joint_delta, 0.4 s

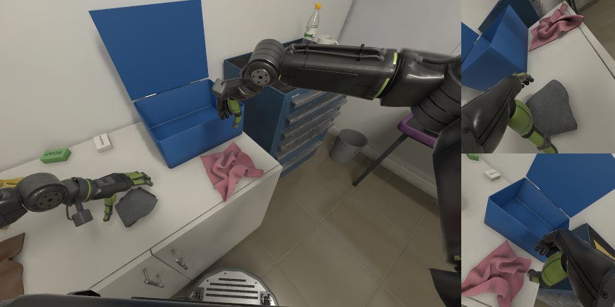R joints 106 21 -99 91 84 -55 36, 531 30 239, 0 -1 -100, 77 64 0, 39, tips 15 20 124, 21 75 125, 4 74 125, -13 75 121, -27 77 110. L joints 98 97 -124 126 75 -33 -4, 340 341 49, 1 1 -100, -83 56 0, 96, tips 15 30 113, 21 -122 113, 4 -124 114, -12 -123 111, -28 -118 92. Torso joints 388. Base. Head 3 49. Camera 100 6 574, 66 3 -75, 5 -100 0

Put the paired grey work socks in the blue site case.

R501500500500501500500499t500500500i500500500m500500500r500500500l500499500 L459477494485455545540499t500495503i500505504m500505504r500505503l500501501 B500500500 E500500
